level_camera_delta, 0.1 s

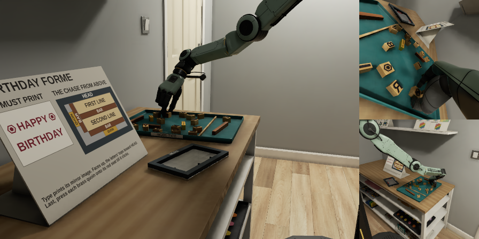R -55 317 1411, -23 97 8, -49 -4 -87, 20, tips 19 29 149, 20 84 150, 8 52 89, -13 49 80. Base. Camera 349, 0 24 97, 100 0 0

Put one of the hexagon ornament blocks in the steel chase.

R500500500500500500499t500501500i500498500m500500500r500500500
